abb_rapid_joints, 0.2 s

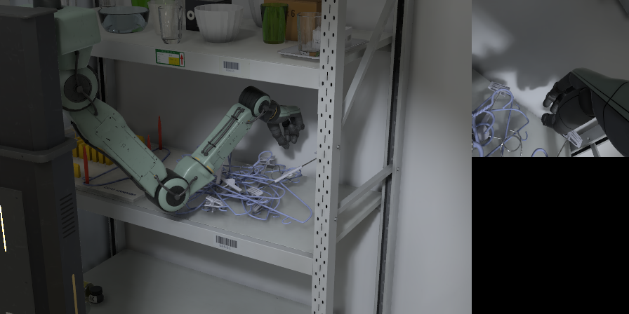R joints 32 31 101 18 -77 -23, 719 -296 162, 34 -14 -93, 93 -8 35, 11, tips 20 42 148, 30 74 150, 8 72 149, -14 48 79. Torso joints 497. Base. Camera -1274 -1101 901, 84 41 -35, 44 -90 -1
MoveAbsJ [31.6,31.3,100.9,18.0,-76.9,-22.9], vmax, fine, tool0;
g_MoveTo 11.1;
Set_thumb [19.8,42.4,147.8];
Set_index [30.4,73.7,149.9];
Set_middle [8.0,71.5,149.1];
Set_ring [-13.6,48.3,78.7];
Set_torso [496.7];
Set_base [0.0,0.0,0.0];

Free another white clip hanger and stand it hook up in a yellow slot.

MoveAbsJ [29.9,24.0,107.9,17.3,-72.8,-34.8], vmax, fine, tool0;
g_MoveTo 14.9;
Set_thumb [19.0,38.8,148.3];
Set_index [30.4,73.0,150.2];
Set_middle [8.4,73.0,149.7];
Set_ring [-13.6,48.3,78.8];
